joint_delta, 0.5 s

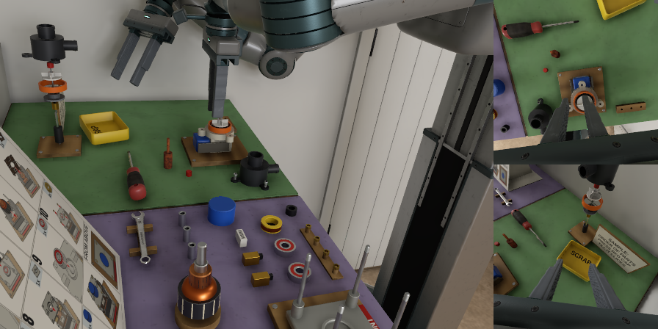R joints 23 22 8 99 47 -95 144, 674 -344 134, 47 40 -78, 64 -77 0, 54. L joints 74 -4 -93 89 73 -88 94, 493 -163 121, 0 0 -100, 0 -100 0, 28. Torso joints 870. Base. Camera 734 712 484, -31 -82 -48, -95 30 10

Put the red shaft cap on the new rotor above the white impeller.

R499500501500501500499500 L465579486443471557378500 B500500500
